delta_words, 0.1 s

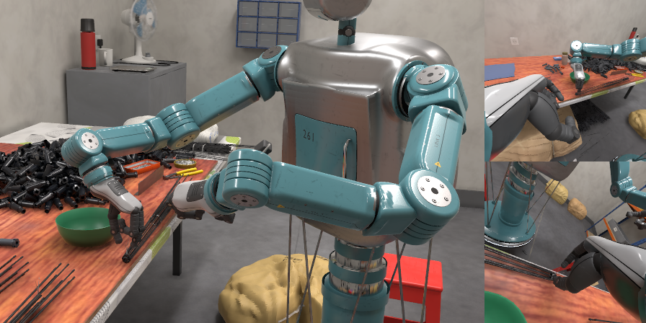R -234 501 1152, 0 100 0, 88 0 -47, 12, tips 15 28 124, 16 66 125, 7 43 74. L -53 360 945, 15 71 69, 97 3 -24, 24, tips 16 -20 107, 16 -75 108, 6 -43 74. Camera 553, 1 26 97, 100 -4 0

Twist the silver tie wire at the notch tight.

R up 8 away 1 close 1t500501500i500500500m500500500 L right 0 open 1t500500500i500500500m500500500
